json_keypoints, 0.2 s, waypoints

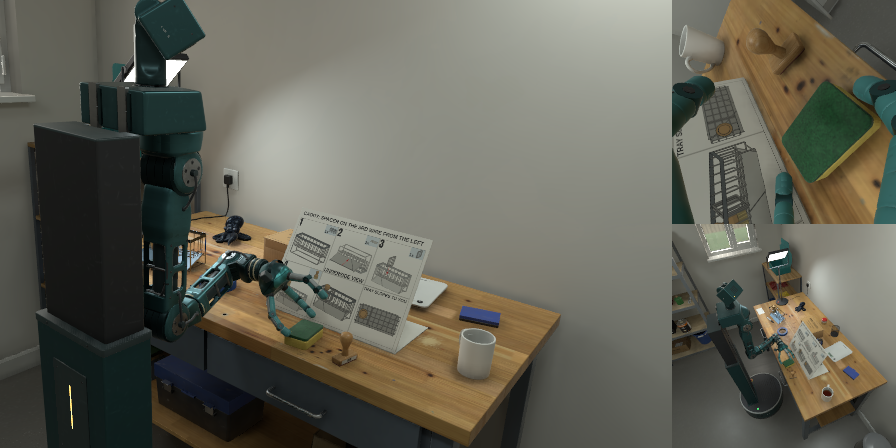R 342 -188 77, 12 -82 -56, -9 55 -83, 127, tips 0 -72 153, 62 36 153, -62 36 152. Base. Camera -717 -979 704, 79 54 -28, 58 -81 7
{"arm": {"points": [327.7, -89.6, 144.1, 348.6, -228.6, 137.8, 335.6, -147.3, 15.9], "thumb": [0.0, -71.8, 152.5], "index": [62.3, 36.0, 152.9], "middle": [-62.1, 35.9, 152.4]}, "base": [0.0, 0.0, 0.000]}

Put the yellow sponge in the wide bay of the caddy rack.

{"arm": {"points": [327.7, -94.7, 124.0, 348.9, -233.8, 117.9, 335.8, -152.3, -4.3], "thumb": [0.0, -72.0, 152.5], "index": [62.7, 36.0, 152.8], "middle": [-62.5, 35.8, 152.3]}}
